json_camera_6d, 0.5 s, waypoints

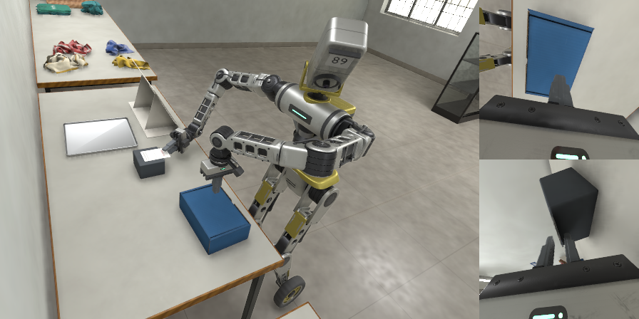R -334 -37 1365, -54 55 -64, 0 76 65, 20. L -81 101 1030, -14 80 58, -84 22 -50, 0. Base. Camera 892, 14 -80 -58
{"right": {"position": [-0.334, -0.037, 1.365], "rotation": [-0.842, -0.353, 0.408, -0.004, 0.760, 0.650], "gripper": 0.020}, "left": {"position": [-0.081, 0.101, 1.030], "rotation": [0.527, 0.561, -0.638, -0.838, 0.217, -0.501], "gripper": 0.000}, "base": [0.000, 0.000, 0.000]}

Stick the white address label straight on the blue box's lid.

{"right": {"position": [-0.334, -0.037, 1.365], "rotation": [-0.841, -0.354, 0.408, -0.004, 0.759, 0.651], "gripper": 0.000}, "left": {"position": [-0.081, 0.101, 1.030], "rotation": [0.527, 0.561, -0.638, -0.838, 0.217, -0.501], "gripper": 0.000}, "base": [0.000, 0.000, 0.000]}
